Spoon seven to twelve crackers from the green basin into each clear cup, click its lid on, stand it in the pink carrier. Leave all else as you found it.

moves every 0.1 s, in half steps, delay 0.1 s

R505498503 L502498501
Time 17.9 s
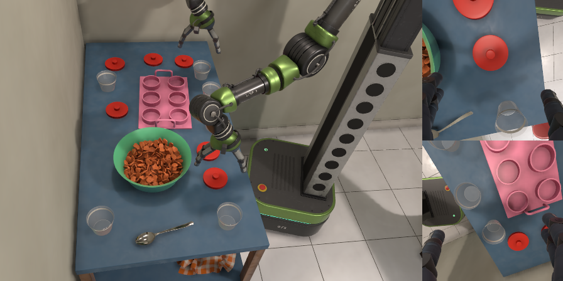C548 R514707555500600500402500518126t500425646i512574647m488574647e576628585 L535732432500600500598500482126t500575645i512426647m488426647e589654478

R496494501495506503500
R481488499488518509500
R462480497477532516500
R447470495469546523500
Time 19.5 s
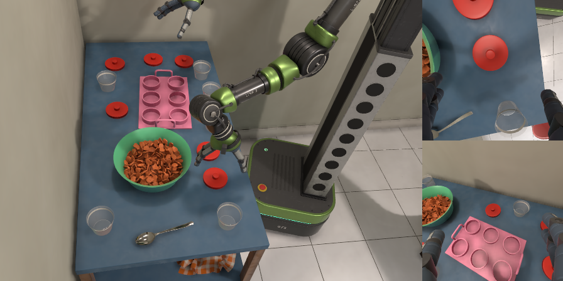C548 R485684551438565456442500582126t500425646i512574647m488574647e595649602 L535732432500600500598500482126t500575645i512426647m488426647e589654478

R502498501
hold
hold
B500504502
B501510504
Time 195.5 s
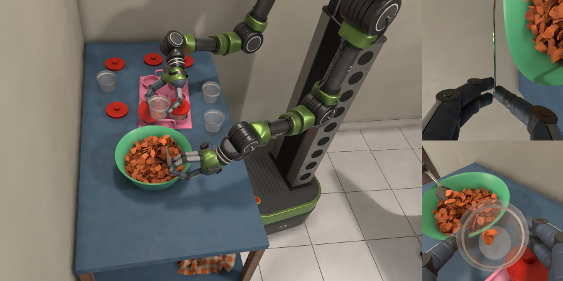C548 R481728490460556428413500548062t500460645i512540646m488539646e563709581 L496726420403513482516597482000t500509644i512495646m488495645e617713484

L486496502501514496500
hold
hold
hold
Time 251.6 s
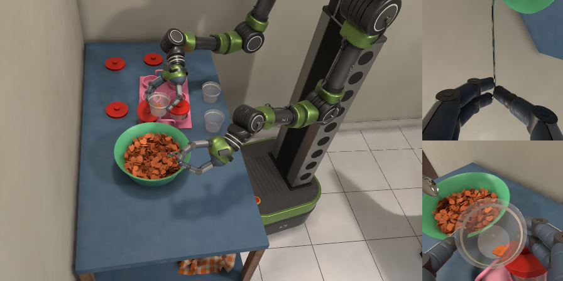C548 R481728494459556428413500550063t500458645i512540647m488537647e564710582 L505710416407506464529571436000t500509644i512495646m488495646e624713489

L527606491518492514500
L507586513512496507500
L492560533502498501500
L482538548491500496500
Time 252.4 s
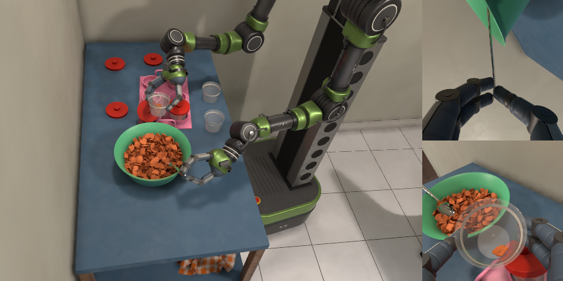C548 R481728494459556428413500550063t500458645i512540647m488537647e564709582 L507731422410500457530572438000t500509644i512495646m488495645e630713492

L486528535517502508500
L490522525521502511500
L497512513526502512500
L501506502530500513500
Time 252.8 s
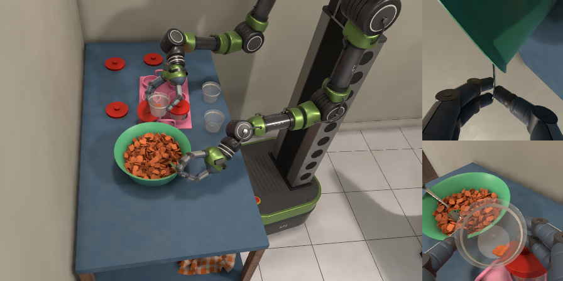C548 R481728494459556428413500550063t500458645i512540647m488537647e564709582 L504736428410500457526578444000t500509644i512495646m488495645e630713492

L506500492533500514500
L507500488538500517500
L510498483540502519500
L506494484539504517500
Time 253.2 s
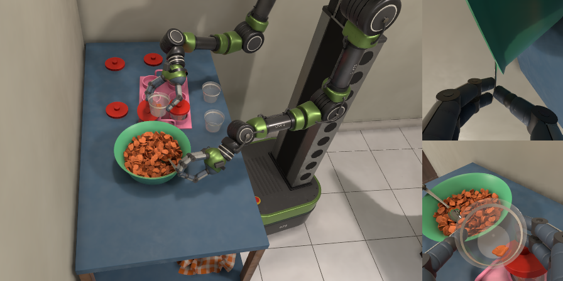C548 R481728494459556428413500550063t500458645i512540647m488537647e564710582 L504737427410500457519589459000t500509644i512496646m488495646e630713492

L500482484533508514500
L484456486520520505500
L465434486508534498500
L448434489500548485500
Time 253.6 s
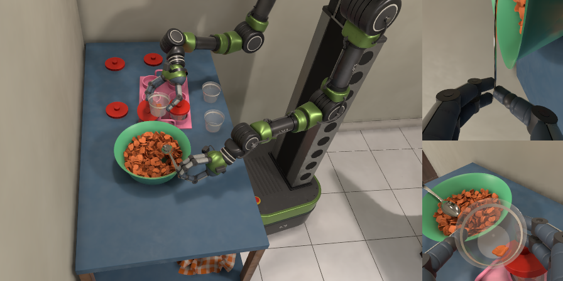C548 R481728494459556428413500550063t500458645i512540647m488537647e564710582 L504735424408501461510597477000t500509644i512496646m488495646e629713492

L436452492500554477500
L439472497499552473500
L451484502500542477500
L472492505500526485500
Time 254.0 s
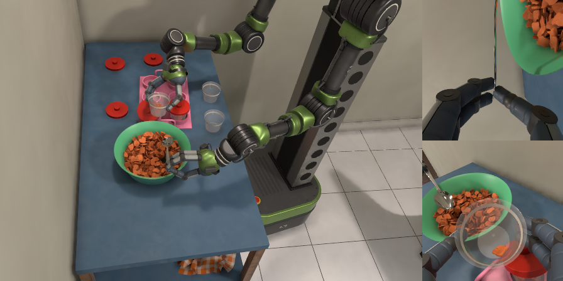C548 R481728494459556428413500550063t500458645i512540647m488537647e564709582 L494727423401511488514596475000t500509644i512496646m488495646e617713484

hold
L499496502
hold
hold
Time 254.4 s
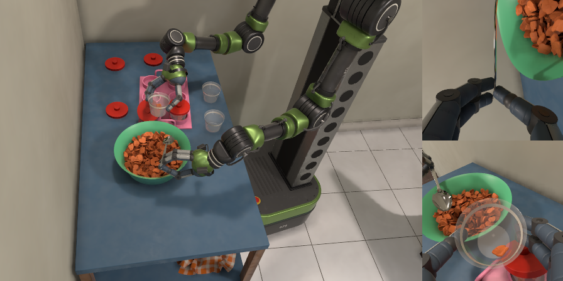C548 R481728494459556428413500550063t500458645i512540647m488537647e565710582 L490726424402517500517595473000t500509644i512496646m488495646e611711480

hold
L517486502491490498500
L536472503481478497500
L562452509466462496500
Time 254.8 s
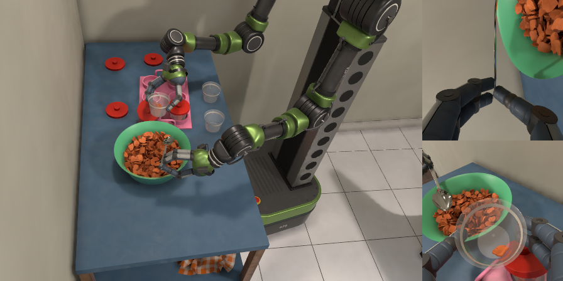C548 R480728494459556428413500550063t500458645i512540647m488537647e564710582 L491725423402518497518594471000t500509644i512496646m488495646e612712480

L579436517454448498500
L586426529446438498500
L587424541441434497500
L580430554439432497500
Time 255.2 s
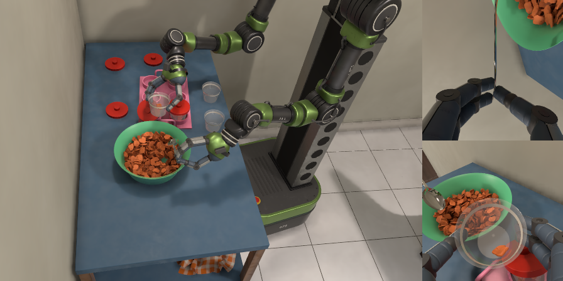C548 R481728494459556428413500550063t500458645i512540647m488537647e565710582 L504716426408516464532584456000t500509644i512496646m488495646e623713489

L575448559444434500500
L570508548466446513500
L566570530494462524500
L551612514514478529500
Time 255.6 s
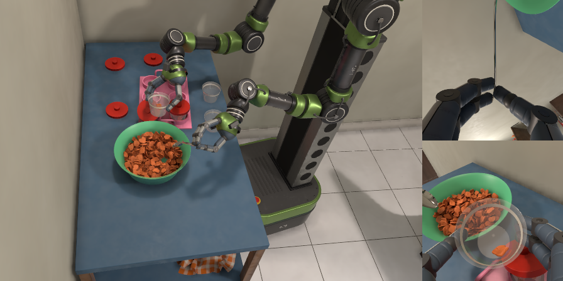C548 R480728494459556428413500550063t500458645i512540647m488537647e564709582 L517710434427501432549571449000t500509644i512496646m488495646e632713492

L531612508519490526500
L504586515
L482560527503500503500
L466538536497500497500
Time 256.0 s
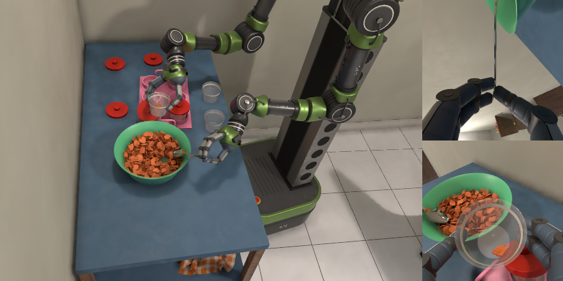C548 R481728494459556428413500550063t500458645i512540647m488537647e564709582 L521728436432497427542581458000t500509644i512495646m488495646e638713492

L461530541496500493500
L463528539499500498500
L466528538505500503500
L471524532508502506500
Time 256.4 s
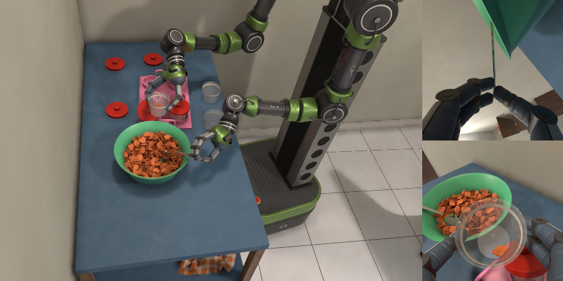C548 R480728494459556428413500550063t500458645i512540647m488537647e564709582 L515733442432497427543579457000t500509644i512495646m488495646e632713491

R502498501 L477516529510502508500
L484506519513502511500
L494500510517500516500
L504502499523500523500
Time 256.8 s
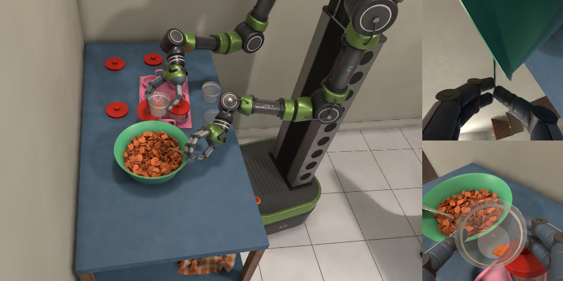C548 R481728494459556428413500550063t500458645i512540647m488537647e564709582 L511736446432498427539584462000t500509644i512495646m488495646e628713491

L512504491528500528500
L517506485533502533500
L516504483533502533500
L509490473530510527500
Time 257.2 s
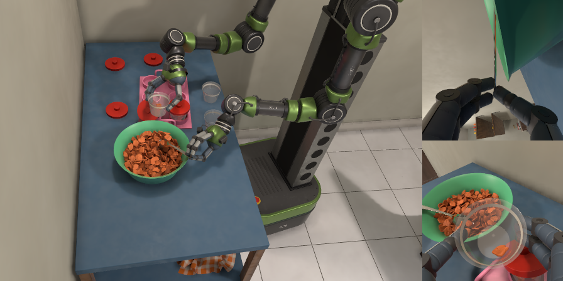C548 R481728494459556428413500550063t500458645i512540647m488537647e564710582 L512737444432499427524594476000t500509644i512495646m488495646e631713491

L498474459521522517500
L481452441512540507500
L465440429503554497500
L448442429499564490500
